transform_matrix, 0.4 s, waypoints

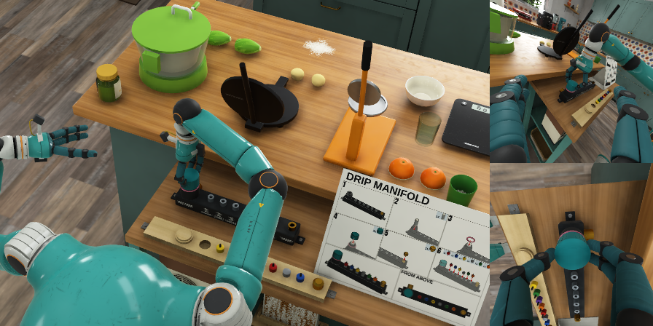R 534 73 913, 1 1 -100, 100 -1 1, 44, tips 0 -30 145, 12 30 146, -12 31 146. L 406 301 1054, 65 -75 -14, -68 -65 33, 126, tips 0 75 145, 12 -74 147, -12 -74 147. Base. Camera -696 -577 2365, 66 26 -71, 40 -92 3
right matrix: 0.012 1.000 0.012 0.534 1.000 -0.012 0.008 0.073 0.008 0.012 -1.000 0.913; gripper: 0.044; thumb: 0.000 -0.030 0.145; index: 0.012 0.030 0.146; middle: -0.012 0.031 0.146
left matrix: 0.338 -0.683 0.647 0.406 0.115 -0.652 -0.749 0.301 0.934 0.328 -0.142 1.054; gripper: 0.126; thumb: 0.000 0.075 0.145; index: 0.012 -0.074 0.147; middle: -0.012 -0.074 0.147
base: 0.000 0.000 0.000

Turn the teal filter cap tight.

right matrix: 0.818 0.575 0.010 0.534 0.575 -0.818 0.006 0.074 0.011 0.001 -1.000 0.913; gripper: 0.029; thumb: 0.000 0.002 0.132; index: 0.012 0.005 0.138; middle: -0.012 0.004 0.138
left matrix: 0.338 -0.683 0.647 0.407 0.115 -0.652 -0.749 0.301 0.934 0.328 -0.142 1.054
